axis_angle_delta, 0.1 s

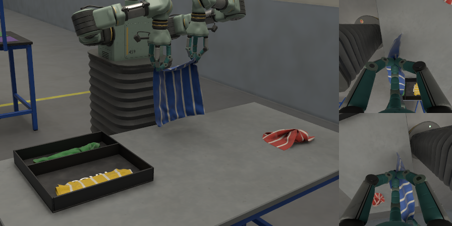R 440 -120 291, -1 0 -100, -72 70 1, 2, tips 0 -8 147, 7 6 146, -9 5 147. L 436 68 312, -1 0 -100, 88 47 -1, 1, tips 0 7 146, 7 -7 146, -7 -6 147. Base. Camera 1700 -983 655, -76 56 -34, 58 81 4

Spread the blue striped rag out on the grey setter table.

right position: -3.6 -0.1 0.1; rotation: -0.19 0.98 0.00 2.1; gripper: 3.0; thumb: 0.0 2.6 -1.8; index: -2.8 -1.8 -2.4; middle: 3.1 -1.9 -2.7
left position: -3.5 0.0 0.1; rotation: 0.05 0.97 0.24 2.1; gripper: 3.0; thumb: 0.0 -2.4 -1.6; index: -2.8 1.9 -2.6; middle: 3.1 1.9 -2.7
base: 0.0 0.0 0.0
